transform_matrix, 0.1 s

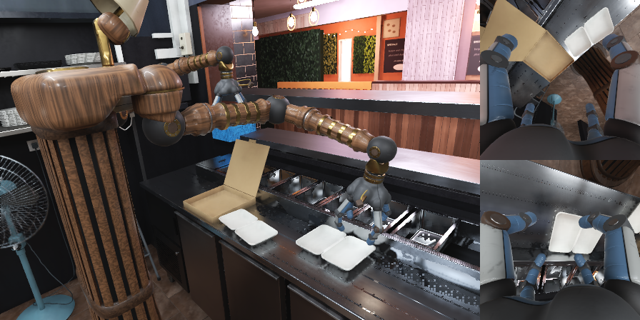R 540 -643 220, -3 20 -98, 54 83 15, 114, tips 0 -72 179, 62 0 179, 0 62 179, -62 0 179. L 585 64 527, 0 0 -100, 0 -100 0, 195, tips 0 110 179, 110 0 179, 0 -110 179, -110 0 179. Camera -311 -1097 791, 59 74 -32, 76 -64 -9
right matrix: -0.844 0.535 -0.031 0.540 0.520 0.832 0.195 -0.643 0.131 0.149 -0.980 0.220; gripper: 0.114; thumb: 0.000 -0.072 0.179; index: 0.062 0.000 0.179; middle: 0.000 0.062 0.179; ring: -0.062 0.000 0.179
left matrix: 1.000 0.000 -0.001 0.585 0.000 -1.000 0.001 0.064 -0.001 -0.001 -1.000 0.527; gripper: 0.195; thumb: 0.000 0.110 0.179; index: 0.110 0.000 0.179; middle: 0.000 -0.110 0.179; ring: -0.110 0.000 0.179

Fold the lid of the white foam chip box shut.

right matrix: -0.785 0.619 -0.009 0.573 0.600 0.765 0.232 -0.641 0.151 0.177 -0.973 0.181; gripper: 0.094; thumb: 0.000 -0.061 0.179; index: 0.049 0.000 0.179; middle: 0.000 0.049 0.179; ring: -0.049 0.000 0.179
